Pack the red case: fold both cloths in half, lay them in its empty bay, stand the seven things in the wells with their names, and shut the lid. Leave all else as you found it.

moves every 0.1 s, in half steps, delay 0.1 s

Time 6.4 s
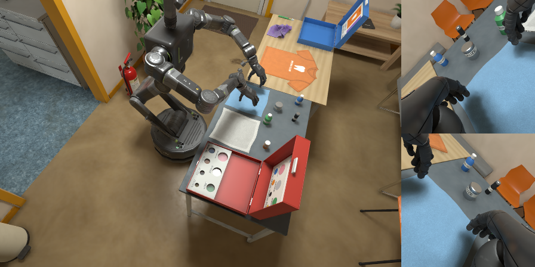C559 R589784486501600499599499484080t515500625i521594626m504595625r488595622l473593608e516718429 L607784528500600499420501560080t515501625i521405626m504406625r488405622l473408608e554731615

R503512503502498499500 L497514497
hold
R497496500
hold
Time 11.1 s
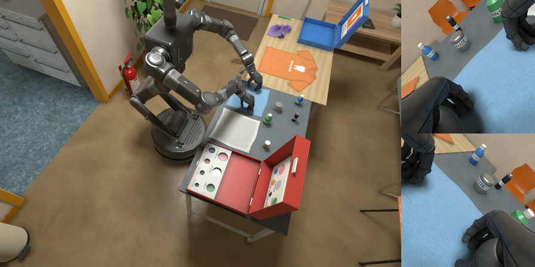C559 R589795486501600500599499485022t515524625i521563626m504559626r488560622l472590609e515724431 L606795527501600499420501560036t515486625i521433626m504437625r488439622l472436609e552736612

Rt500507499i500493499m500494499r500495500 Lt500491500i500506500m500505500r500505500l500505500
Rt500507499i500493499m500494499r500495500 Lt500491500i500506500m500505500r500505500l500505500
Rt500507500i500494500m500495500r500495500 Lt500490500i500506500m500505500r500505500l500505500
Rt500504500i500495500m500496500r500494500 Lt500490499i500506499m500506499r500505500l500505500
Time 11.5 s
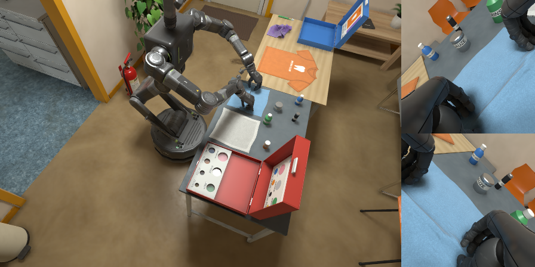C559 R589795486501600500599499485006t515532624i521555625m504551625r488553622l472590609e515724431 L606795527501600499420501560022t515479625i521440626m504443626r488445622l472443609e552736612

Rt500505500i500495500m500496500r500494500 Lt500489499i500507500m500506500r500505500l500505500
Rt500506500i500494499 Lt500490499i500506500m500505500r500505500l500505500
Rt500506500 L497498500i500506499m500505500r500504500l500504500
Rt500508499 Lt501493500i500507499m500504500
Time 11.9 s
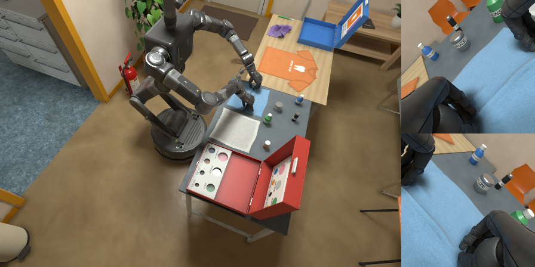C559 R589795486501600500599499485000t516536625i521550625m504548626r488547622l472590609e515724431 L606795527501600499420501560004t515468625i521447626m504450626r488451622l472449609e552736612

Rt499509499 Lt500493500
Rt499509499 Lt500492500
Rt500506499 Lt500491499
Rt500509496i500496498m500498499 Lt501492497i500502499m500503498
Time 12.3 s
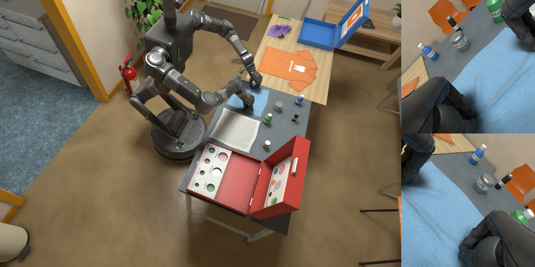C559 R589795486501600500599499485000t515540626i521548625m504547625r488547622l472590609e515724431 L606795527501600499420501560000t515465626i521452625m504452626r488453622l472451609e552736613

Rt502515495i499493497m500496498 Lt501487496i500505498m500504498
Rt502516495 Lt501484495i499506498
Li499506498
Lm500502499
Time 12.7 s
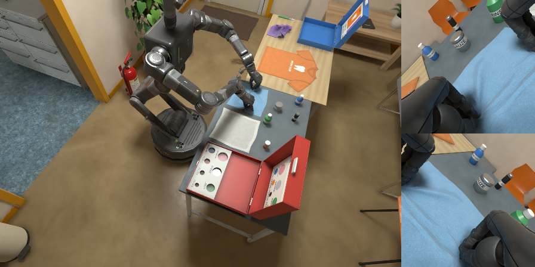C559 R589795486501600500599499485000t514540626i521547624m504546625r488547622l472590609e515724431 L606795527501600499420501560000t514460624i521453624m504454625r488453622l472451609e552736613

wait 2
L499496498
R497494500 L499494498
R497488500 L499488498
R497482500 L496482498e505486503
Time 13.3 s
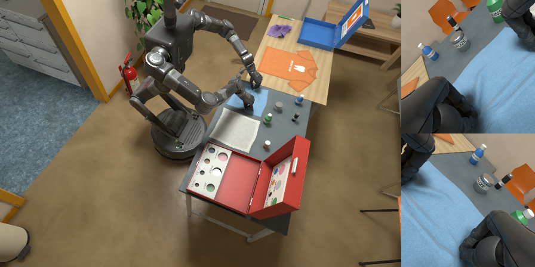C559 R589794486501600500599499485000t513540626i520547624m504546625r488547622l472590609e515723431 L606794527501600499420501560000t513460624i521453624m504454625r488453622l472451609e553736613

R498476501i500494498 L496474498
R498470501 L497468497
R500466500 L499466498
R500474500t501503499i500502500m500504500r500504500 L499474498
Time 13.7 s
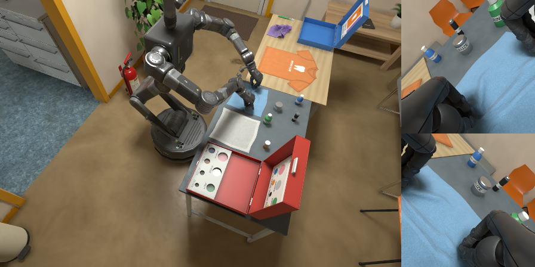C559 R589789486501600500599499485000t514541626i522548625m504547625r488547622l472590609e515721430 L606789527501600499420501560000t513460624i521453624m504454625r488453622l472451609e554733613

Rt501502499i499503501 Lt502498500i500497501m500496500r500496500l501496500
R497496500
Ll500497500
Rt501505498i500499499 Lt502497499
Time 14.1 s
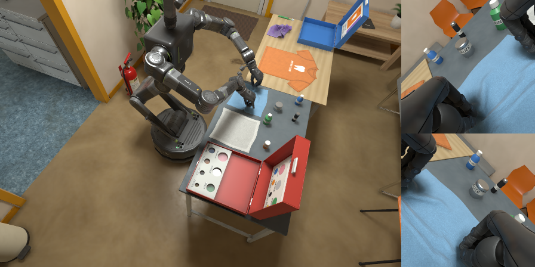C559 R589788486501600500599499485000t514541625i521551626m504550625r488550622l472590609e515720430 L606788527501600499420501560000t513460625i521451625m504450625r488449622l473447609e554733613

Ri500498499m500499500
Rt501505499 Lt502497499i500500499m500501500
Rt502506498i500497499
R497492500 L499490498t502496499
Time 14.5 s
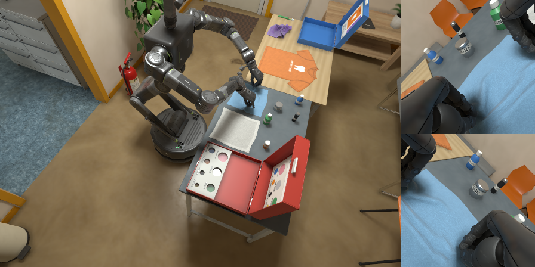C559 R589788486501600500599499485000t514542625i521551626m504550625r488550622l472590609e515720430 L606788527501600499420501560000t513460625i521452625m504450625r488449622l472447609e554733613

R498482501t501505498 L499482498t502497499
R500474500 L499474498t502498499i500498500
R500472500t501505499i499497499 L497474500
R498480501 L497478500t502497499
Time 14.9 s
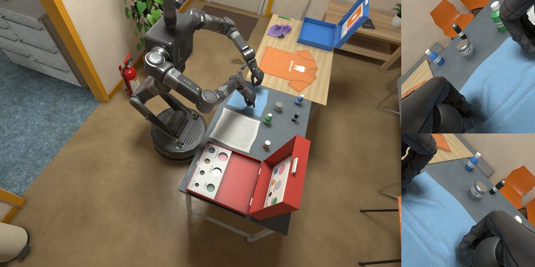C559 R589784487501600500599499485000t514542624i521551626m504550625r488550622l472590609e516718429 L606785527501600499420501560000t513461624i521452625m504451625r488449622l472447609e554732614

Lt502495498i501499500m500500499
R497496500
hold
hold
Li500498500
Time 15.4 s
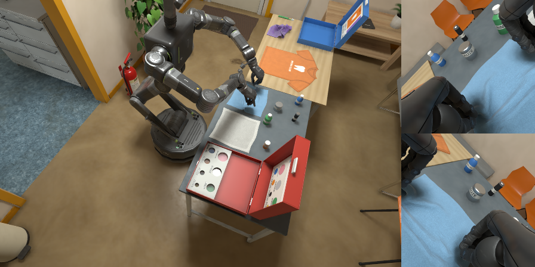C559 R589783487501600500599499485000t514542625i521551626m504550625r488550622l472590609e516717429 L606783527501600499420501560000t513461624i521453625m504450625r488449622l472447609e554731614

Lt501496499
Rt501504498i500498499
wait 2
Rt501505498
Rt501504499r500501500 Lt502497499i501497500
Rt501493501i500509502m500510501r499509501 Lt501507501i502487503m500489502r499490501l498490502
Rt501475501i501523502m499523502r499527502 Lt501524502i503468504m499476503r499474501l498475502
Rt501466500i501530501m500531501r497536501 Lt501533500i501463501m500469500r500471500l500473501
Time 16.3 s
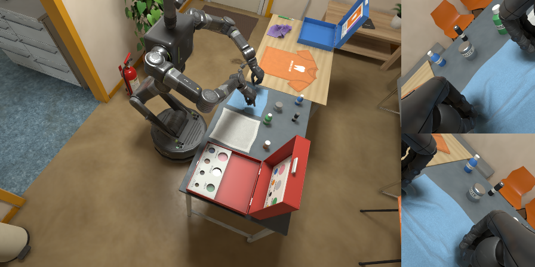C559 R589783487501600500599499485002t514539625i521556626m504555626r487556623l472591609e516717429 L606783527501600499420501560003t514464624i522448626m504444626r487443623l471441611e554731614

Rt500472499i499521499m501522499r500525499 Li500470498m501478499r501474499l502478499
Rt500485499i499516498m501516498 Li498487496m501484498l502488498
Rr502504498l500499500 Li499493498l501492498
Ri500505499r501502499
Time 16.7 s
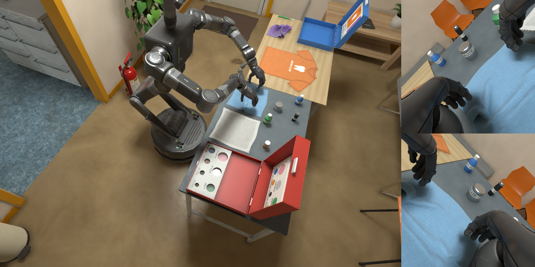C559 R589783487501600500599499485062t515507624i521584626m504585626r487586622l472590609e516717429 L606783527501600499420501560064t514494624i522414626m504415625r488413622l472414610e554731614

Li499499500m500499500
Lt501499500
R499502498 L499502498
R497522497 L498520501
R496542495 L498540501
